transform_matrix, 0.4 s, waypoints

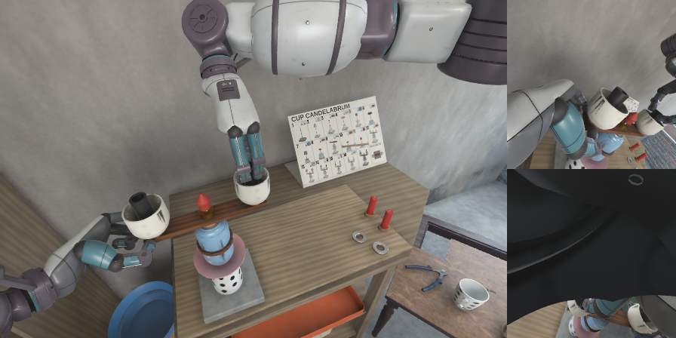R 691 -38 395, -4 -2 -100, -90 44 3, 25, tips 21 33 153, 34 79 154, 9 77 155. L 748 166 291, -25 -89 -37, -96 27 -1, 19, tips 24 -30 134, 25 -84 136, 9 -55 78. Camera 374 142 652, 69 -41 -59, -57 -81 -10
right matrix: -0.437 -0.899 -0.040 0.691 -0.899 0.438 -0.017 -0.038 0.032 0.029 -0.999 0.395; gripper: 0.025; thumb: 0.021 0.033 0.153; index: 0.034 0.079 0.154; middle: 0.009 0.077 0.155
left matrix: -0.106 -0.962 -0.251 0.748 -0.356 0.273 -0.894 0.166 0.928 -0.005 -0.372 0.291; gripper: 0.019; thumb: 0.024 -0.030 0.134; index: 0.025 -0.084 0.136; middle: 0.009 -0.055 0.078

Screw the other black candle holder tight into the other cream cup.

right matrix: -0.775 -0.631 -0.037 0.691 -0.631 0.776 -0.018 -0.039 0.041 0.009 -0.999 0.394; gripper: 0.008; thumb: 0.022 0.042 0.152; index: 0.034 0.077 0.154; middle: 0.009 0.073 0.154
left matrix: -0.106 -0.962 -0.252 0.749 -0.356 0.274 -0.893 0.165 0.928 -0.005 -0.371 0.290; gripper: 0.005; thumb: 0.025 -0.039 0.130; index: 0.028 -0.073 0.131
